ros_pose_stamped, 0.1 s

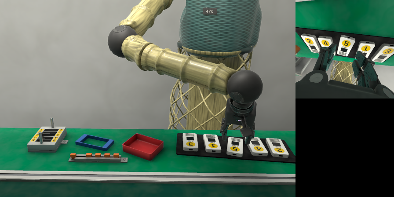R 612 193 833, -51 -2 -86, 5 -100 0, 59. Base. Camera 1420 215 1257, -86 -36 -37, -38 92 0
pose: {position: {x: 0.6123, y: 0.1927, z: 0.8327}, orientation: {x: 0.964, y: 0.026, z: -0.264, w: 0.006}}
gripper: {position: 0.0589}
base: {forward: 0.0000, left: 0.0000, turn_left: 0.000}

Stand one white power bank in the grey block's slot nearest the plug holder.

pose: {position: {x: 0.6028, y: 0.1945, z: 0.8115}, orientation: {x: 0.964, y: 0.030, z: -0.265, w: 0.007}}
